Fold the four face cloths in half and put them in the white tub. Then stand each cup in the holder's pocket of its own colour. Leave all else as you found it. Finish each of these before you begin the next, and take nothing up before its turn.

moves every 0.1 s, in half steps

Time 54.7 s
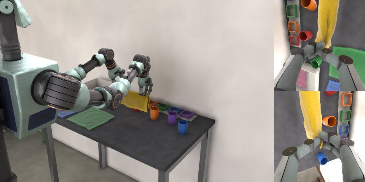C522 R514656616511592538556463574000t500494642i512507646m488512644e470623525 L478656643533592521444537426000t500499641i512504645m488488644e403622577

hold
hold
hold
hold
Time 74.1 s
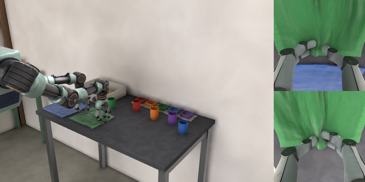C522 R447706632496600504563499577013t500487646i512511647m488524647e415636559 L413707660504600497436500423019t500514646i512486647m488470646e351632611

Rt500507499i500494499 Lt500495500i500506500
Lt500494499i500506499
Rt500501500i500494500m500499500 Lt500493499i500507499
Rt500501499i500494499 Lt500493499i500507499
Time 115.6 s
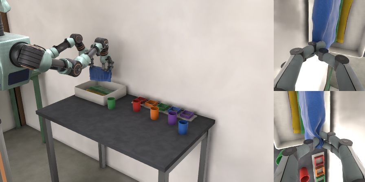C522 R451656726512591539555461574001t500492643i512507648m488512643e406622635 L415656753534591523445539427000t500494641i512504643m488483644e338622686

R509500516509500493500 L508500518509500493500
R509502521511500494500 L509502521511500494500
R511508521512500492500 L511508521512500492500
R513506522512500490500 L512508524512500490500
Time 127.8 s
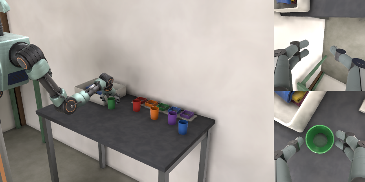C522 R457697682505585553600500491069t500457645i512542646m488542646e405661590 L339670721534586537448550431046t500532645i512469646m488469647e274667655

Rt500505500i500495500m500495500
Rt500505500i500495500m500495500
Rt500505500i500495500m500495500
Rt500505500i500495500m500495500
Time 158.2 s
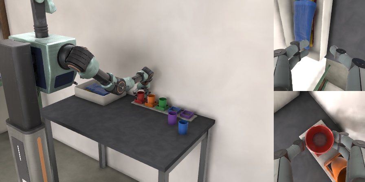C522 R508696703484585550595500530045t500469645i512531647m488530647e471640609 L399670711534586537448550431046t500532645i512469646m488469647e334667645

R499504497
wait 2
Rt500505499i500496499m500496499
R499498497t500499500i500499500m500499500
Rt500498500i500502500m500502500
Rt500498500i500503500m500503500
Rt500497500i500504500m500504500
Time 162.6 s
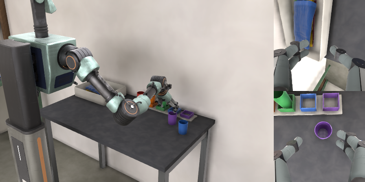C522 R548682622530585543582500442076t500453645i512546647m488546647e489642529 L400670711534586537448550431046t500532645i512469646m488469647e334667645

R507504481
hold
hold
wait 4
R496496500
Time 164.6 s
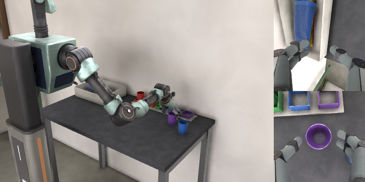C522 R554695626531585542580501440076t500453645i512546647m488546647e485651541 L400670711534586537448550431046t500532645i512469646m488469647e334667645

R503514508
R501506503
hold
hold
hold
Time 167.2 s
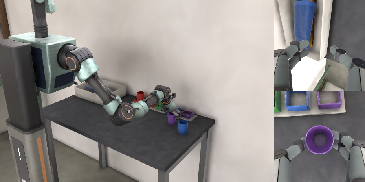C522 R555698627531585542580501440045t500468645i512531647m488530647e484652543 L400670711534586537448550431046t500532645i512469646m488469647e334667645

R498472499501502498500
R500464500
R501462503500504500500
R511458511500506500500
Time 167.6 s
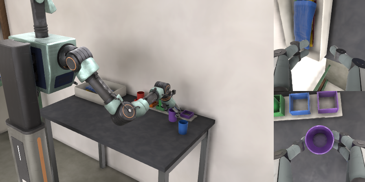C522 R555691628533585542579500438045t500468645i512531647m488530647e486650542 L400670711534586537448550431046t500532645i512469646m488469647e334667645

R521458519500506500500
R536462529500506500500
R545468534500508500500
R548478538498508499500
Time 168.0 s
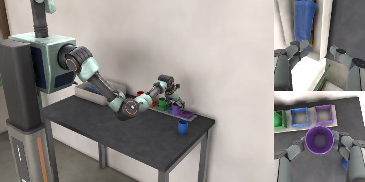C522 R562684633534585540576500435045t500468645i512531647m488530647e489649552 L400670711534586537448550431046t500532645i512469646m488469647e334667645

R547488540498508499500
R547494540500508500500
R548496538501508498500
R541498533501508498500
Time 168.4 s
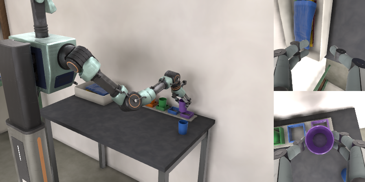C522 R573683642536585538572500430045t500468645i512531647m488530647e493645568 L400670711534586537448550431046t500532645i512469646m488469647e334667645

R532500527501508498500
R522506521
R515514517500504500500
R510518512
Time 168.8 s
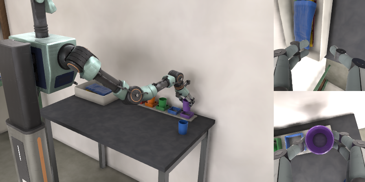C522 R579685647538585536569500428045t500468645i512531647m488530647e494641577 L400670711534586537448550431046t500532645i512469646m488469647e334667645

R508518507
R503518503501502498500
R500516500
R496516499
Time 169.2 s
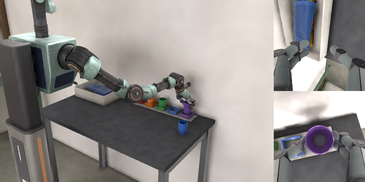C522 R580689648539585536568500427045t500468645i512531647m488530647e494640579 L400670711534586537448550431046t500532645i512469646m488469647e334667645

R497516497
R498516499
R498516499
R498514499
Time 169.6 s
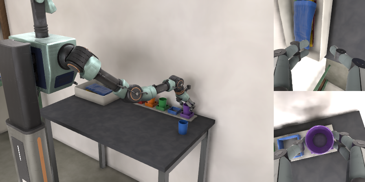C522 R580693648539585536568500427045t500468645i512531647m488530647e493641580 L400670711534586537448550431046t500532645i512469646m488469647e334667645

R498510499
R496508499
R496506499
R499504497
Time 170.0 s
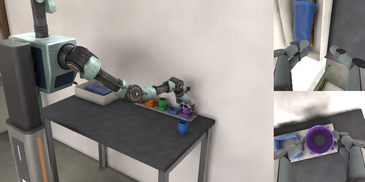C522 R580696648539585536568500427045t500468645i512531647m488530647e493641580 L400670711534586537448550431046t500532645i512469646m488469647e334667645

R498502499
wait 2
R499500497t500507499i500495499m500495499
R499498497t500502500i500498500m500498500
Rt500499500i500501500m500501500
R496498499t500498500i500502500m500502500
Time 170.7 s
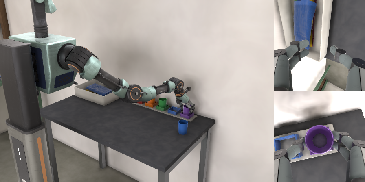C522 R580696648539585536568500427047t500467646i512532647m488531647e493641580 L399670711534586537448550431046t500532645i512469646m488469647e334667645

Rt500497500i500504500m500504500
R498496499t500496500i500504500m500505500
Rt500492500i500508500m500509500
R498492499m500507500
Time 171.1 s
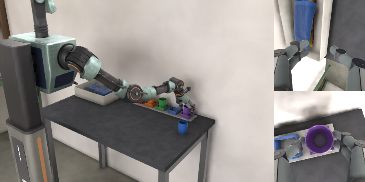C522 R580696648539585536568500427057t500462646i512537647m488536647e493641580 L400670711534586537448550431046t500532645i512469646m488469647e334667645

R495488496t500496500
R492482493
R487476489
R486472486
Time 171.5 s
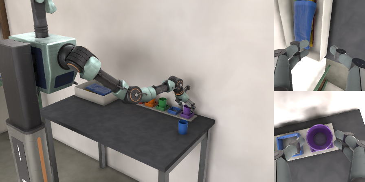C522 R579693647539585536568500427065t500458646i512541647m488541647e493642577 L400670711534586537448550431046t500532645i512469646m488469647e334667645

R483462483
R480458484
R485472488
hold
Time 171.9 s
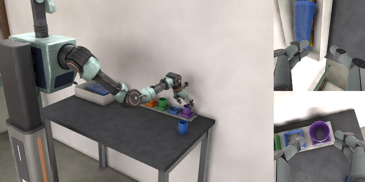C522 R576686644539585536568500427065t500458646i512541647m488541647e492645572 L399670711534586537448550431046t500532645i512469646m488469647e334667645

R498496499
hold
R496492499t500496500i500504500m500504500
R485468488t500494500i500505500m500505500
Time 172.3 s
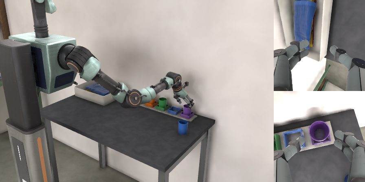C522 R576686644539585536568500427067t500458646i512542647m488541647e492645572 L400670711534587537448550431046t500532645i512469646m488469647e334667645

R474444473t500495500
R471452452500504500500
R476478435500508500500
R480492417500510500500m500501500
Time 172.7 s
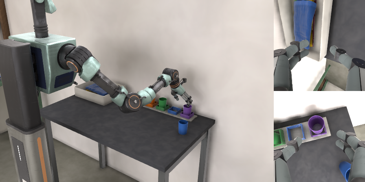C522 R571677635540585535566500425075t500453646i512545647m488545647e492646560 L399670711534586537448550431046t500532645i512469646m488469647e334667645

R483496406500512500500
R480496407499512502500
R476500412499510502500
R472504416500510500500
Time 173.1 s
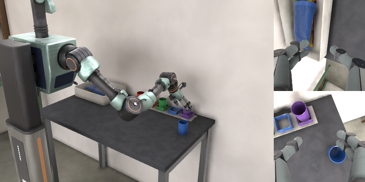C522 R567677616543585531559500419076t500453646i512546647m488546647e494641535 L400670710534586537448550431046t500532645i512469646m488469647e334667645

R471510420500510500500
R470514428500510500500
R471516437500508500500
R474514449501506503500
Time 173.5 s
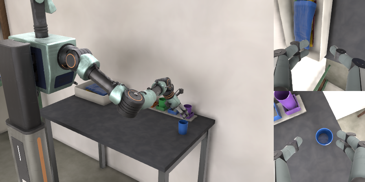C522 R561681600546585528553499415076t500453646i512546647m488546647e495622515 L400670711534586537448550431046t500532645i512469646m488469647e334667645

R479510464501504503500
R486506482
R494500493
hold
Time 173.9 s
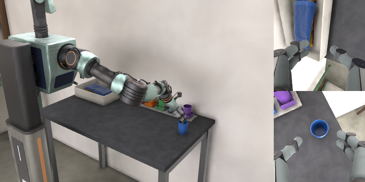C522 R559683595545585528552500414076t500453646i512546647m488546647e498610511 L400670711534586537448550431046t500532645i512469646m488469647e334667645

hold
R504506500
R509518505
R513528509
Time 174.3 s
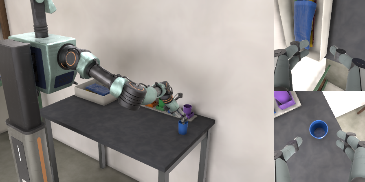C522 R560685596545585528552501414076t500453646i512546647m488546647e496617512 L400670711534586537448550431046t500532645i512469646m488469647e334667645

R517532511
R517536511
R515534512
R513530511
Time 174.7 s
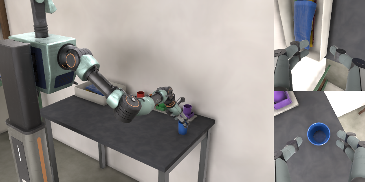C522 R564692598545585528552501414076t500453646i512546647m488546647e491633519 L400670711534586537448550431046t500532645i512469646m488469647e334667645

R512526509
R510520506
R507514505
hold
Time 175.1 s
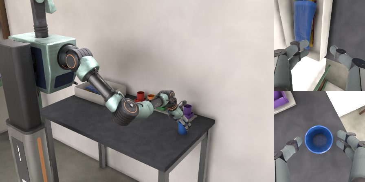C522 R567697600545585528552501414076t500453646i512546647m488546647e489639524 L400670711534586537448550431046t500532645i512469646m488469647e334667645

R498500499
hold
hold
Rt500505500i500495500m500495500
hold
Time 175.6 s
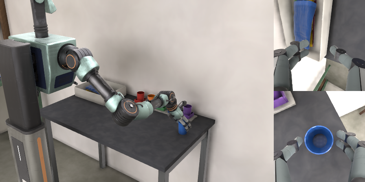C522 R567698600545585528552500414071t500455646i512543647m488544647e489640524 L400670711534586537448550431046t500532645i512469646m488469647e334667645

Ri500495500m500495500
Rt500504500i500495500m500495500
Rt500504500i500495500m500495500
Rt500505500i500495500m500495500
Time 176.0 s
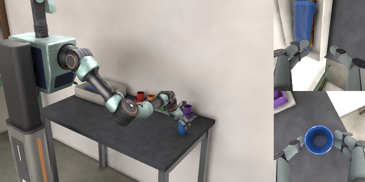C522 R567698600545585528552500414061t500460646i512538647m488538647e489640524 L400670711534586537448550431046t500532645i512469646m488469647e334667645

Rt500505500i500495500m500495500
Rt500505500i500495500m500495500
Rt500505500i500495500m500495500
Rt500505500i500495500m500495500
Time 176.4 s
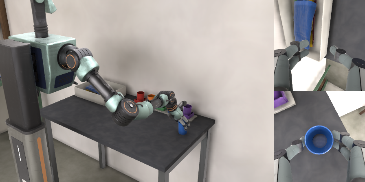C522 R567698600545585528552500414049t500466646i512532647m488532647e489640524 L400670711534586537448550431046t500532645i512469646m488469647e334667645

Rt500505500i500495500m500495500
Rt500501500i500499500m500495500
Rt500504499i500498499m500498499
Rt500507498i500495499m500496499
Rt500511498i500493499m500494499
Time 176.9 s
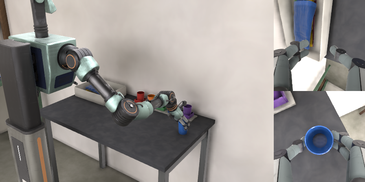C522 R567698600545585528552500414046t500468645i512531647m488531647e489640524 L400670711534586537448550431046t500532645i512469646m488469647e334667645

Rm500493499
Ri500493499
Ri500492498m500492498
hold
hold
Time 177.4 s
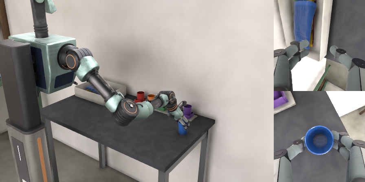C522 R567698600545585528552500414045t500468646i512530646m488530646e489640524 L400670711534586537448550431046t500532645i512469646m488469647e334667645

R498486499
R497474501
R496468505498498499500
R495466507
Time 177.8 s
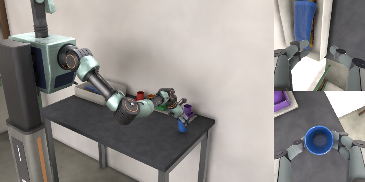C522 R566693601545585527552500415045t500468646i512530646m488530646e490638523 L400670711534586537448550431046t500532645i512469646m488469647e334667645

R494466510500496500500
R492470514500494500500
R489472524500492500500
R485472533501492498500
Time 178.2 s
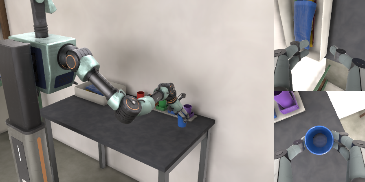C522 R565687605544585529556500417045t500468646i512530646m488530646e492636524 L400670711534586537448550431046t500532645i512469646m488469647e334667645

R479474543501490498500
R477472555500490500500
R476474562500490500500
R475478565500490500500
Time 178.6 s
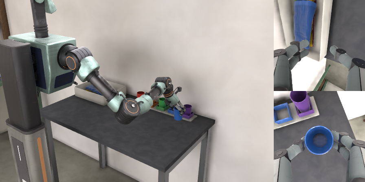C522 R561682617542585533562500422045t500468646i512530646m488530646e491642532 L400670711534586537448550431046t500532645i512469646m488469647e334667645

R477482566500490500500
R479486565500490500500
R483490562500490500500
R487494561500490500500
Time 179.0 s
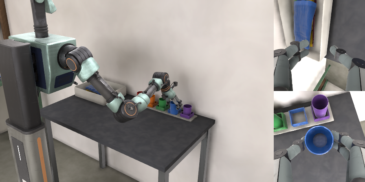C522 R557680631539585535568500426045t500468646i512530646m488530646e488650547 L400670711534586537448550431046t500532645i512469646m488469647e334667645

R493496562501490498500
R497498563501488498500
R500500562502488501500
R502500561502490501500
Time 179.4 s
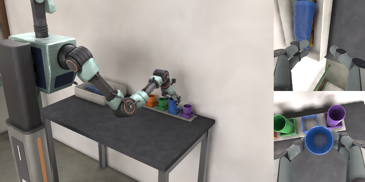C522 R557680645535585539574500432045t500468646i512530646m488530646e486652562 L399670711534586537448550431046t500532645i512469646m488469647e334667645

R506500558500490500500
R508500550500490500500
R509500542501492498500
R510502536501494498500
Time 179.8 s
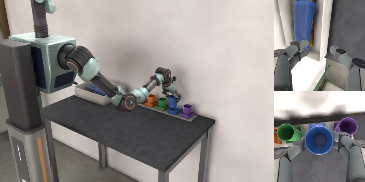C522 R559681655533585541578500437045t500468646i512530646m488530646e486650574 L400670711534586537448550431046t500532645i512469646m488469647e334667645

R510506530500494500500
R510510523
R509516516
R506520513501498498500
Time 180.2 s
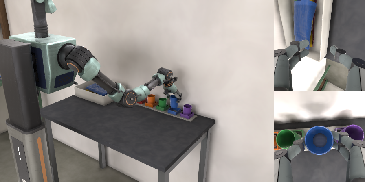C522 R561685660532585542579500439045t500468646i512530646m488530646e486648580 L399670711534586537448550431046t500532645i512469646m488469647e334667645

R506518511
R505516508
R502516505
R499516502
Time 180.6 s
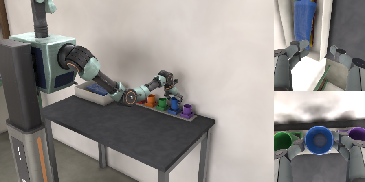C522 R562689662532585542580500440045t500468646i512530646m488530646e486647582 L399670711534586537448550431046t500532645i512469646m488469647e334667645

R498516499
R499516497
R499516497
R497516497
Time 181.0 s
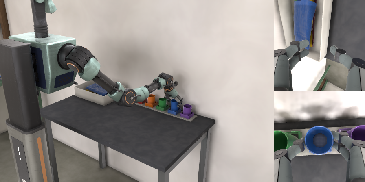C522 R562693662532585542580500440045t500468646i512530646m488530646e486647583 L399670711534586537448550431046t500532645i512469646m488469647e334667645

R496514499
R498512499
R498510499
R499508497
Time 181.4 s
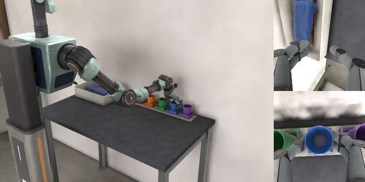C522 R562696662532585542580500440045t500468646i512530646m488530646e485647583 L399670711534586537448550431046t500532645i512469646m488469647e334667645

R499504497
hold
hold
Rt500505499i500497500m500497500
R499498497t500499500i500499500m500499500
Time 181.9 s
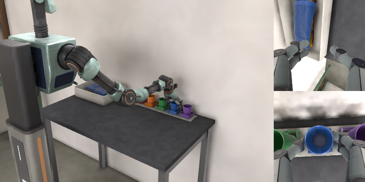C522 R562696662532585542580500440045t500468646i512530646m488530646e485647583 L399670711534586537448550431046t500532645i512469646m488469647e334667645

Rt500498500i500501500m500501500
Rt500497500i500503500m500503500
R498498499t500497500i500504500m500504500
R498496499t500493500i500508500m500508500
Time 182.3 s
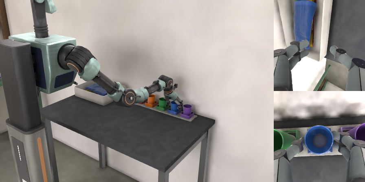C522 R562696662532585542580500440051t500465646i512533647m488533647e485648583 L400670711534586537448550431046t500532645i512469646m488469647e334667645

R498494499t500493500i500508500m500508500
R498492499
R495488496
R493482491
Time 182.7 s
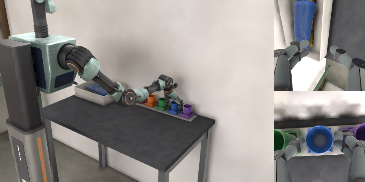C522 R562695662532585542580500440065t500458646i512540647m488540647e485648582 L400670711534586537448550431046t500532645i512469646m488469647e334667645

R490476488
R489470485
R486464482
R484460481
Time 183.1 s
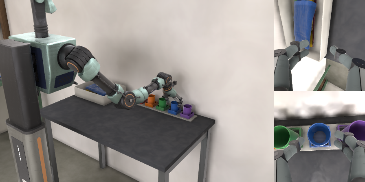C522 R560689659532585542580500439066t500458646i512541647m488540647e485650578 L399670711534586537448550431046t500532645i512469646m488469647e334667645

R488470487
hold
hold
hold
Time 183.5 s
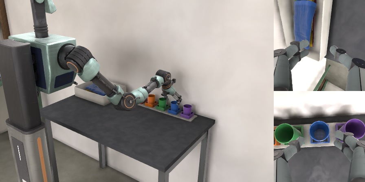C522 R558686657532585542580500439066t500458646i512541647m488540647e485650576 L399670711534586537448550431046t500532645i512469646m488469647e334667645

hold
R495476492t500496500i500504500m500505500 Lt500505500i500495500m500496500
R489454483t500488500i500513500m500513500 Lt500513500i500487500m500487500
R486448480t500480500i500520500m500520500 Lt500521500i500479500m500479500
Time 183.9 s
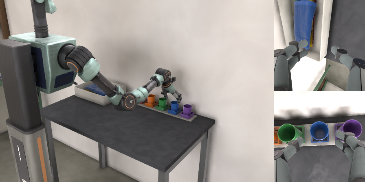C522 R558681656532585542580500440075t500453646i512545647m488546647e485650575 L400670711534586537448550431055t500537645i512465647m488465647e334667645

R483454478t500475499i500521500m500525500 Lt500523500i500475500m500475500
R478462479t500481500i500521500m500521500 Lt500527500i500477500m500474500
R476470478t500489500i500515499 Lt500524500i500477500m500481501
R472476478t500495500 Lt500514500m500487500
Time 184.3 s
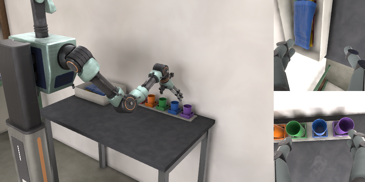C522 R554674652532585542580500439126t500428646i512572647m488573647e486651570 L399670711534586537448550431118t500569646i512434647m488433647e334667645

R468476477t500496500i500502500m500501500 Lm500493499
R466476476t500498500 Lt500501500
R464478477
R460482476
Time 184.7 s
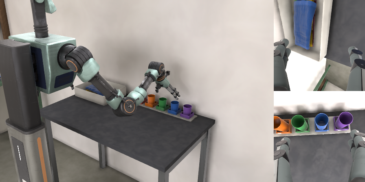C522 R547669647532585542580500439126t500425646i512574647m488574647e485652563 L399670711534586537448550431126t500575646i512426647m488427647e334667645

R456482475
R452484473
R451486472
R450488474
